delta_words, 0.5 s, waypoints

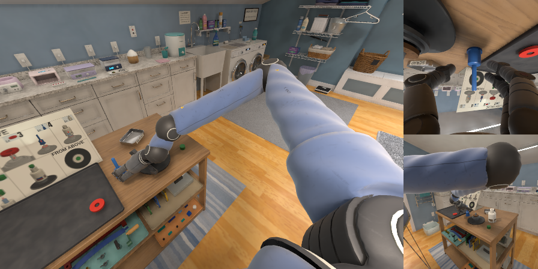R -338 564 444, -69 66 29, -40 -2 -92, 66, tips 0 -45 177, 15 44 178, -15 43 178. Camera 1429, 0 65 76, 100 0 0

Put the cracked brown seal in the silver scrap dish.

R right 93 up 30 away 49 tipnear 5 cw 12 tipleft 2 open 1t500499500i500500500m500501500
